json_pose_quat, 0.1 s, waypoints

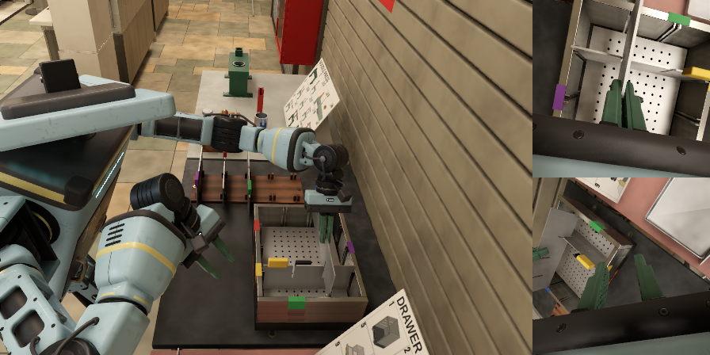R 427 -167 292, 53 5 -84, -53 -76 -38, 33. L 664 35 192, 5 -45 -89, -99 -11 0, 3. Base. Camera 505 -709 938, -1 79 -61, 100 6 7
{"right": {"position": [0.427, -0.167, 0.292], "rotation": [0.120, -0.903, 0.327, -0.252], "gripper": 0.033}, "left": {"position": [0.664, 0.035, 0.192], "rotation": [0.156, 0.723, -0.650, 0.173], "gripper": 0.003}, "base": [0.000, 0.000, 0.000]}

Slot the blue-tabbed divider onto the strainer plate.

{"right": {"position": [0.427, -0.166, 0.292]}, "left": {"position": [0.664, 0.036, 0.181], "rotation": [0.155, 0.723, -0.651, 0.173], "gripper": 0.000}, "base": [0.000, 0.001, 0.000]}
